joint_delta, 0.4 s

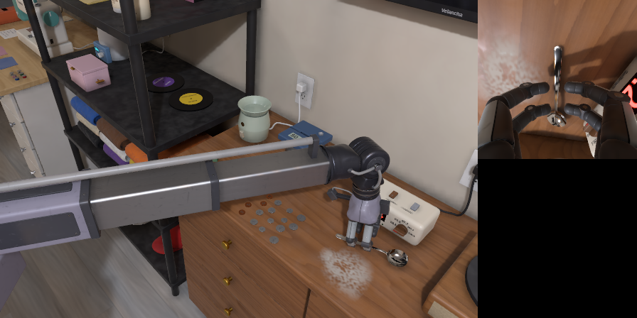R joints 73 206 209 -7 -83 -46, 292 -894 27, -8 -15 -99, 89 -45 0, 20, tips 18 -18 131, 18 18 130, -18 18 130, -18 -18 130. Torso joints 784. Camera -356 -611 782, 78 3 -62, 4 -100 0

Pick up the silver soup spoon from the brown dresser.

R500500500501499501499i500501500m500501500r500499500 T493
